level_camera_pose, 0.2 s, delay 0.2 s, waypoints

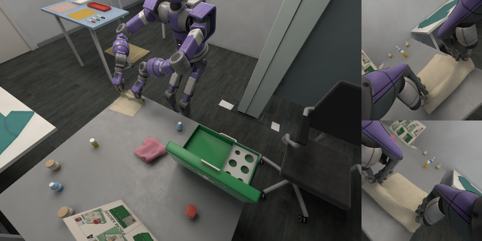R -432 842 935, 0 100 -1, -33 -1 -94, 0, tips 15 35 125, 24 49 125, 8 50 126, -10 43 56. L -298 842 866, 0 100 0, 63 0 77, 0, tips 15 -31 124, 23 -45 124, 4 -45 125, -10 -43 56. Base. Camera 1648, 1 79 61, 100 -1 0
R392711484500600499467499406000t500500500i500500500m500500500r500500500 L425711467500600500563500577000t500500500i500500500m500500500r500500500 B500500500

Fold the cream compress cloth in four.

R395717489500600500467500406000t502521493i497490496m498491495 L428717472500600500564500577000t502484495i498507497m501505496
